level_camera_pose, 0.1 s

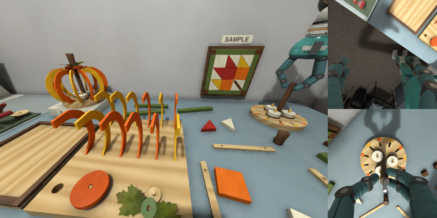R 457 112 386, 0 100 0, 77 0 -64, 13, tips 0 -15 145, 12 15 146, -12 15 146. L -417 -82 -76, 0 100 0, 90 0 43, 126, tips 0 75 145, 12 -74 147, -12 -74 147. Base. Head -25 29. Camera 234, 0 48 88, 100 0 0
R614528346500600500577500436013t500500500i500500500m500500500 L396479231500600500590500543126t500500500i500500500m500500500 B500500500 E500500

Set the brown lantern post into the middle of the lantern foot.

R614528346500600500595500469014t500499500m500500499
